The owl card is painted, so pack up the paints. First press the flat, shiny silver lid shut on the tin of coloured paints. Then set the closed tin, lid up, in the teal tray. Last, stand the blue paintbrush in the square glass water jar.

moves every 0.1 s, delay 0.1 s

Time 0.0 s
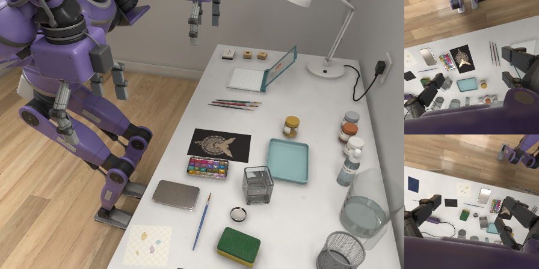C543 R449593364500600500527500596128e374570371 L501599465500600500527500596128e508551548

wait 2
R500501500
R501503500
R502506499
R502508499501501500500e501505498
R503510499e501509497
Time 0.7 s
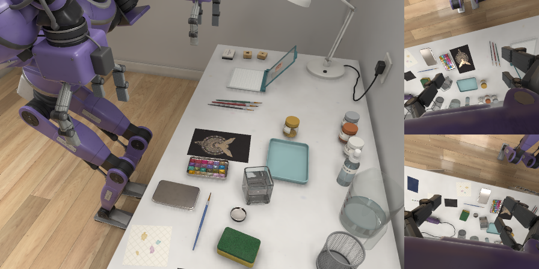C543 R449595364500600500527500596128e374570371 L501599465500600500527500596128e508551548

R504512499500501500500e501507498
R505514500500501500500e501506498
R505515500501501500500e501509497
R506517499501501500500e502509497
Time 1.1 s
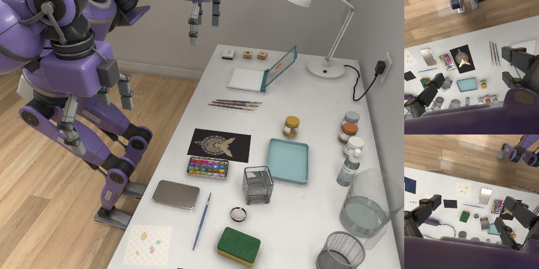C543 R451600364500600501529499596128e375573370 L501599465500600500527500596128e508551548

R507520500501501500500e502509497
R508521501501501500500e502510497
R509522502501501499500e503510497
R510524503501501499500e505513496
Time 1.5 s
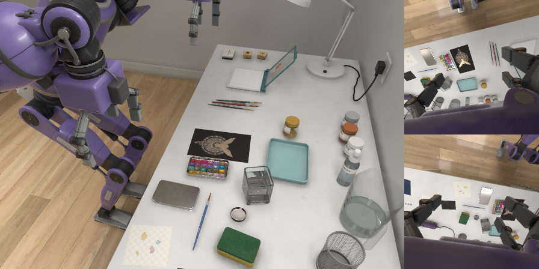C543 R454608364500600503530498595128e376577369 L501599465500600500527500596128e508551548

R511525503501501500500e506512496
R511526504e505510497
R512526505501501500500e505510497
R512526506e508513496
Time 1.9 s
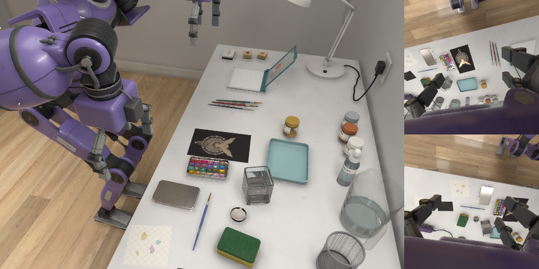C543 R459620365500600504532496595128e378582367 L501599465500600500527500596128e508552548

R513526507e509513496
R514527509e508509497
R513527509500499500500e509509497
R513526510e510510497
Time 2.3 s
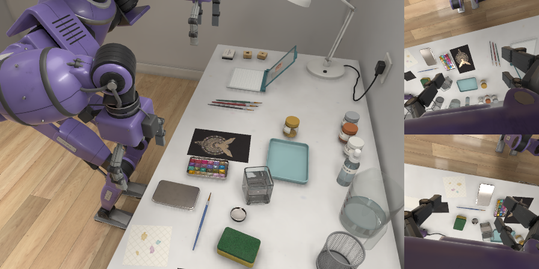C543 R465631368500600504532496595128e382587365 L501599465500600500527500596128e508551548

R513525511e510510497
R512524510500499500500e510507498
R512523511e511506498
R511523511500499500500e510507498
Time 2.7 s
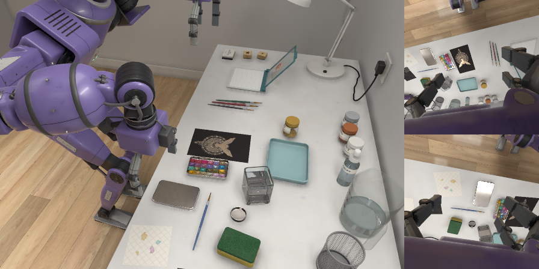C543 R470642373499600504531496595128e387590364 L501599465500600500527500596128e508552548

R511521511500498499500e509506498
R509521510e508507498
R509519510499499499500e510504499
R508518510e510504499
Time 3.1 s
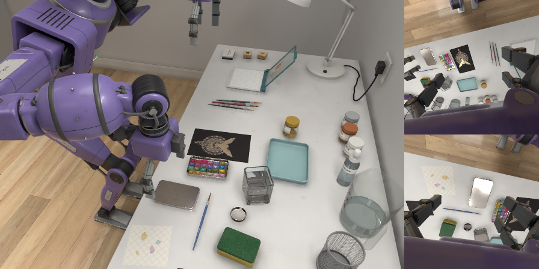C543 R475652377499600504529497596128e392591363 L501599465500600500527500596128e508551548

R507517509500499499500e508504499
R506515509500499499500e507504499
R505515508499499500500e508504499
R505513507499499500500e509499500
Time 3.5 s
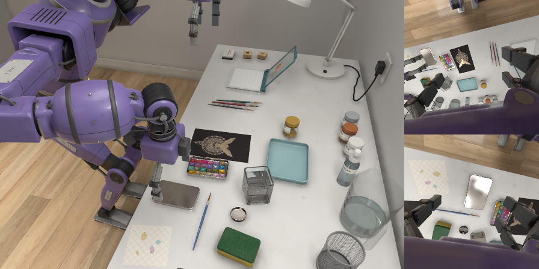C543 R478660381500600502528498596128e396592363 L501599465500600500527500596128e508551548

R505511507e506497500
R503510506500499499500e504498500
R502509505e503499500
R502508504499500500500e504497500
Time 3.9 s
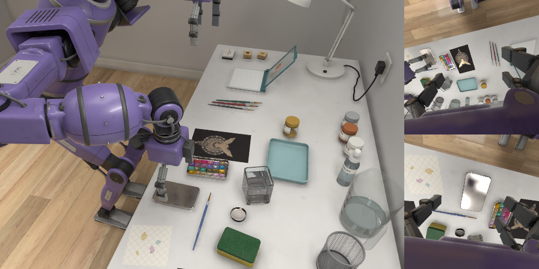C543 R480665384500600501527499596128e399592363 L501599465500600500527500596128e508551548

R502507504499500500500e504497500
R502506503e502496500
R500505502e501498500
R500504502e501498500
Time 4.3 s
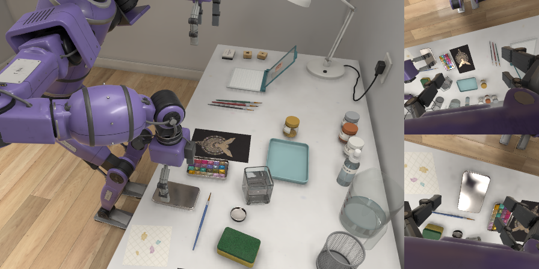C543 R481668386500600500526500596128e401592363 L501599465500600500527500596128e508551548

R501503502e501498500
Re500498500
R500501501
hold
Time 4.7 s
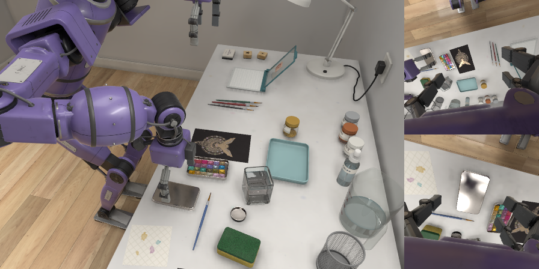C543 R481670387500600500526500596128e402591363 L501599465500600500527500596128e508551548

hold
hold
R500510500500500500462
R500519499
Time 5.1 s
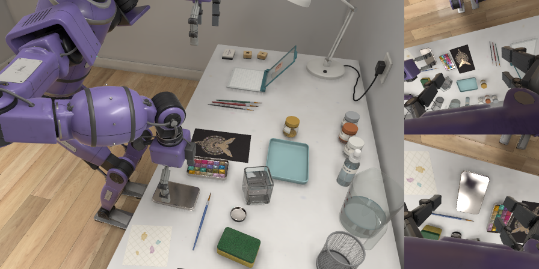C543 R481670387500600500526500596128e402591363 L501599465500600500527500596128e508551548

R500523499
R501521499
R500517500
R500513501
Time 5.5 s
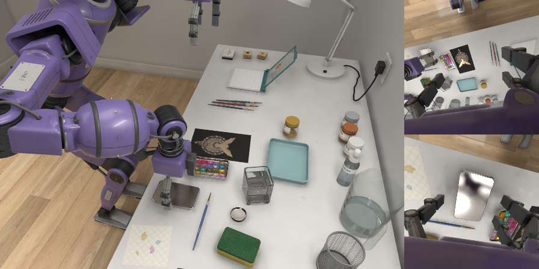C543 R481680387500600500526500596112e403597362 L501599465500600500527500596128e508551548

R500507500
hold
hold
hold
R500500500500500500476
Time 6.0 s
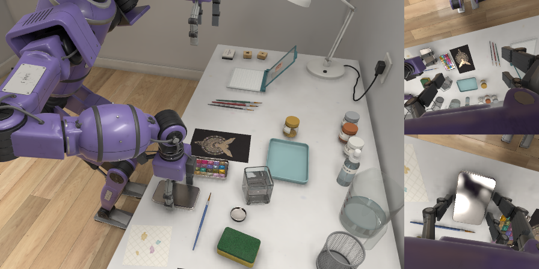C543 R481682387500600500526500596090e403599362 L501599465500600500527500596128e508551548

hold
hold
hold
hold
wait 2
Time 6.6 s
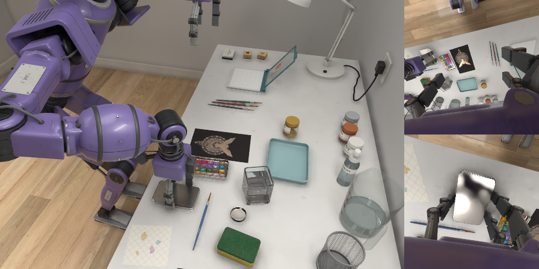C543 R481682387500600500526500596081e403599362 L501599465500600500527500596128e508551548

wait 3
R503489502
R507478506500499500500
R516474515500498500500
R525476525500497500500
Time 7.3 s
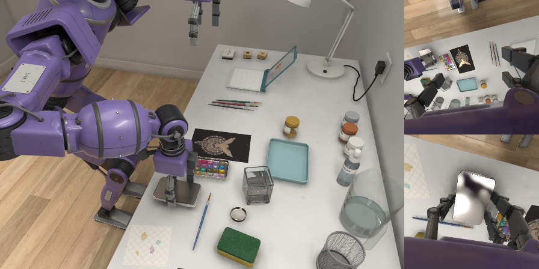C543 R482677388500600500526500597081e404599362 L501599465500600500527500596128e508551548

R529483531499496500500
R530490534500496500500
R530495535500497500500e544525511
R528499533500498500500e541522513
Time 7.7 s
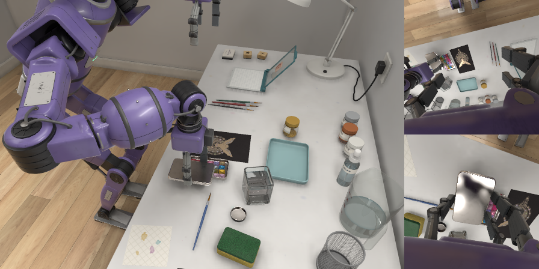C543 R494669400500600500521500598081e418611364 L501599465500600500527500596128e508551548

R521501525500499499500e529517511
R513502517
R505501508
hold
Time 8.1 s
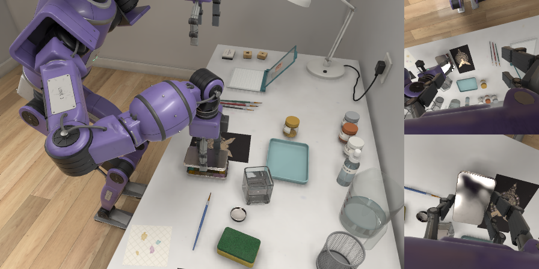C543 R504670412500600500519500598081e432619369 L501599465500600500527500596128e508552548

R500500500
hold
R500501500
R500508500497499499500
R500515500494498498500
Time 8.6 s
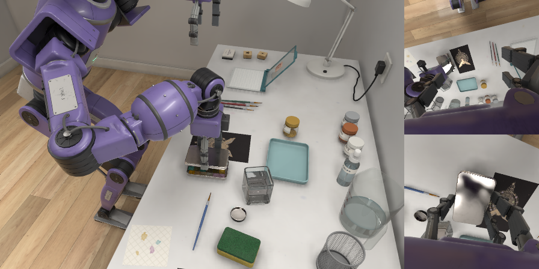C543 R504670412500600500519500598081e433619369 L501599465500600500527500596128e508552548

R499516501495499498500
R499513501496500498500
R500511500
R500509499
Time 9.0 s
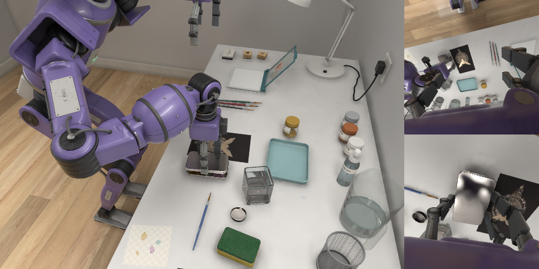C543 R504676412503600492518507598081e433622370 L501599465500600500527500596128e508552548

R502505497501500500500
R504502495502500501500
R503503496505500502500
R501505498507500503500
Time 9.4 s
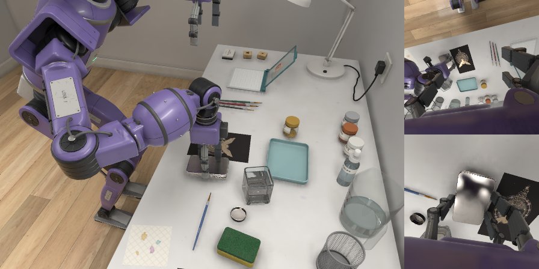C543 R505679411503600493517506598081e433623370 L501599465500600500527500596128e508552548

R500507499
R500509500
R500510501500500500500
R499513501
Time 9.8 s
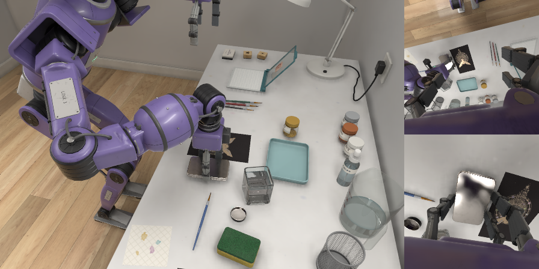C543 R505680411500600500517500598081e432624370 L501599465500600500527500596128e508551548

R499513500
hold
hold
R499497500
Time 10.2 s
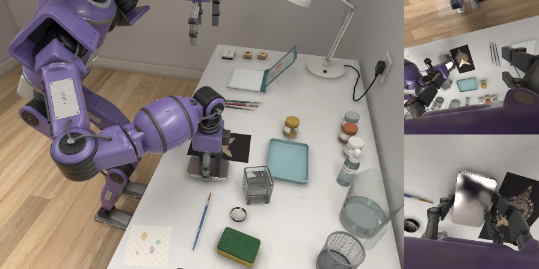C543 R505682411500600500517500599081e432625370 L501599465500600500527500596128e508552548

R500488500
R505479501500496500500
R508477502500492500500
R511479502500489500500
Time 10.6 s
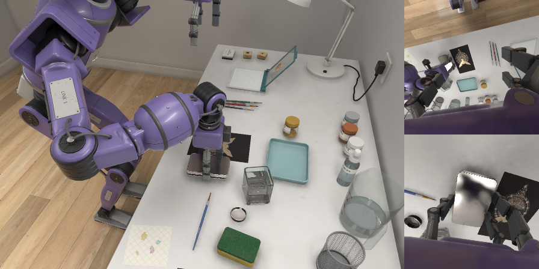C543 R506678411500600500515500599080e433623370 L501599465500600500527500596128e508552548

R512482501500488500500
R511487501500490500500
R507491501500493500500
hold
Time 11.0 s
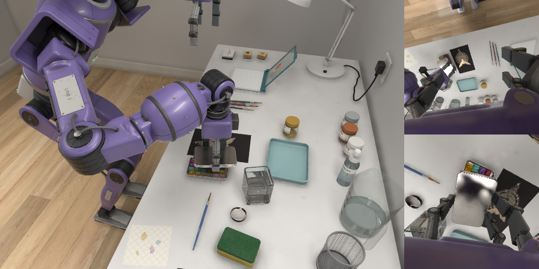C543 R511670411500600500498500600080e438620371 L501599465500600500527500596128e508552548

R501499500
hold
R500500500
R499500500
R495502500499504500500
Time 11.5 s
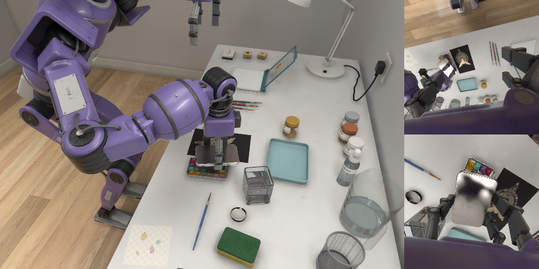C543 R512669412500600500496500600080e439620371 L501599465500600500527500596128e508552548

R491505500498509499500
R487507499498512499500
R486509499498513499500
R489510500498509499500
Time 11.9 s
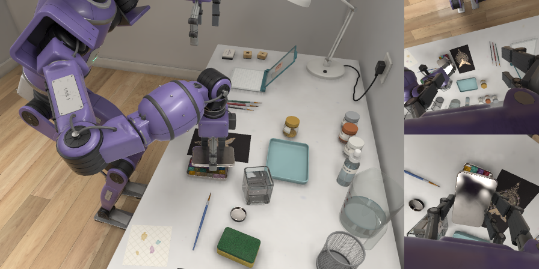C543 R508670411501600498507502600080e436620370 L501599465500600500527500596128e508552548

R494511500499505500500
R498513500499502500500e497501499
R499515500
R500513500499500499500
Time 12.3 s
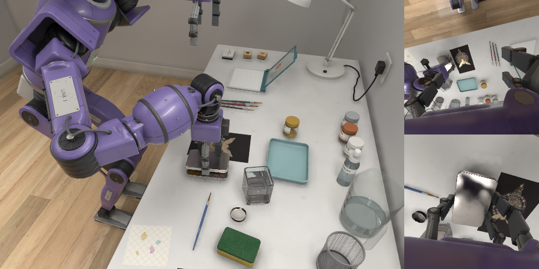C543 R505676411501600495517504598080e433621369 L501599465500600500527500596128e508551548

R500511500
R501506499
R502502497
R502503498503500501500
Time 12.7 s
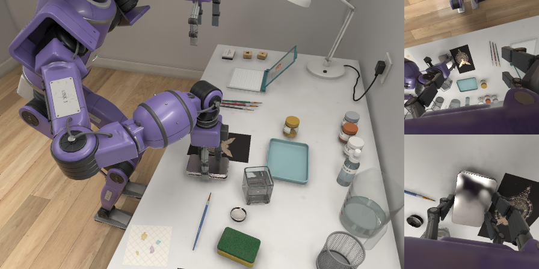C543 R505680411502600495517505598080e432623370 L501599465500600500527500596128e508551548

R500504499505500502500
R500504500504500502500
R500503500
R500502501
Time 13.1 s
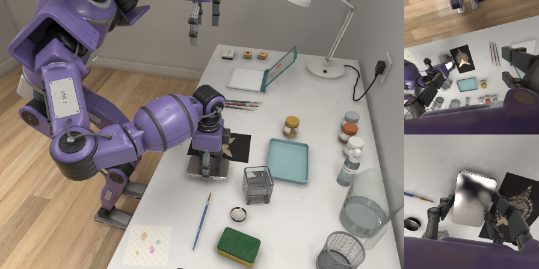C543 R505682411500600500517500599080e432624370 L501599465500600500527500596128e508551548

hold
hold
R499500500500500500510
hold
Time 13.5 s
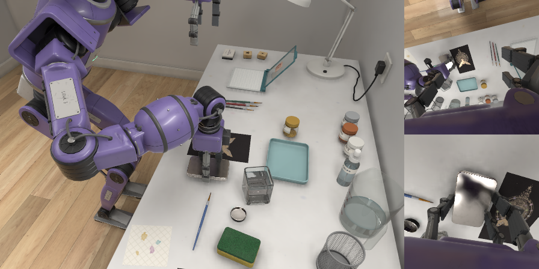C543 R505682411500600500517500599080e432624370 L501599465500600500527500596128e508551548

R500500500
hold
hold
hold
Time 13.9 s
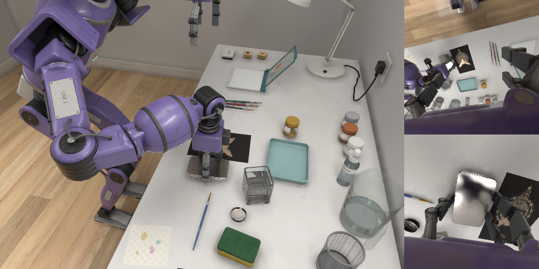C543 R505682411500600500517500599090e432624370 L501599465500600500527500596128e508551548

R500499500
R500492500
R500485500
R500484500
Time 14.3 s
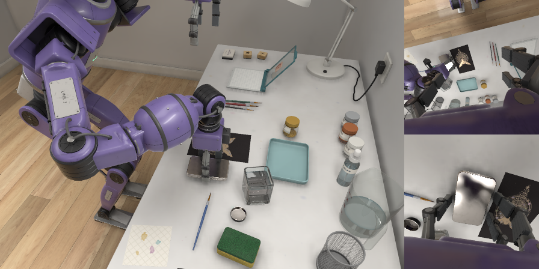C543 R505680411500600500517500599091e432623370 L501599465500600500527500596128e508551548

R500487500
R500492500
hold
hold
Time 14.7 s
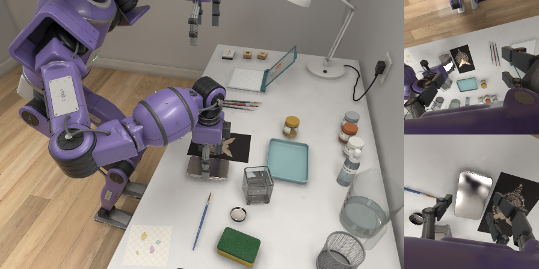C543 R505675411500600500517500599091e432621369 L501599465500600500527500596128e508551548

hold
R500500499500500500460
R500500500500500500460
R500500500500500500460
hold
R500500500500500500460
R500500500500500500462
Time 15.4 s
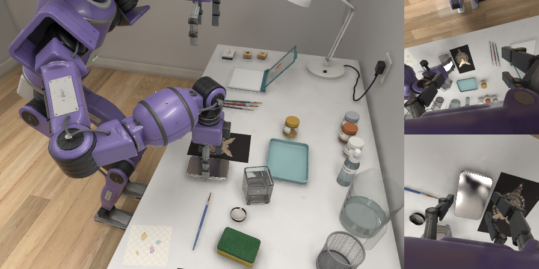C543 R505675411500600500517500599077e432621369 L501599465500600500527500596128e508551548

hold
hold
R500502500
R500506500
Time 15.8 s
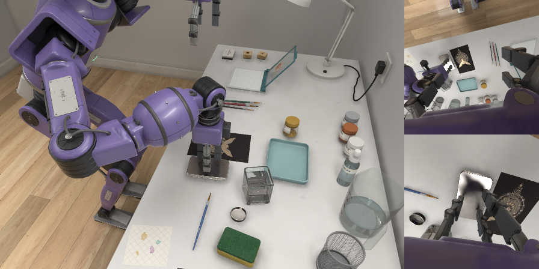C543 R505675411500600500517500599039e432621369 L501599465500600500527500596128e508551548

R500510500
R500511500
R500511500
R500515500
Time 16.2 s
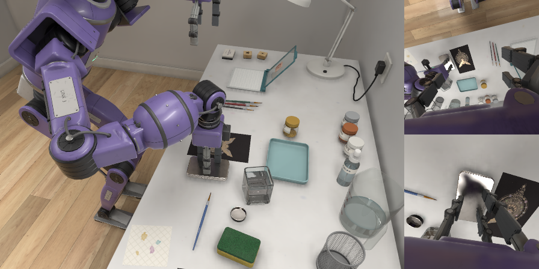C543 R505678411500600500517500599039e432622369 L501599465500600500527500596128e508551548

R500517500
hold
R500512500
R500506500
